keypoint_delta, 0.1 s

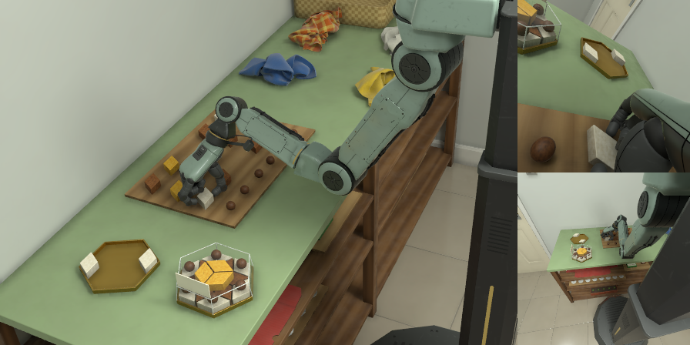R -246 1201 1565, 0 100 0, -85 0 -52, 27, tips 22 24 129, 22 88 130, 8 52 89, -13 48 79. Base. Camera 1996, -5 58 81, 100 8 0

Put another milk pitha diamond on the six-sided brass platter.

R500500500493500496507500504t500506500i500495501m500500500r500500500 B500500500
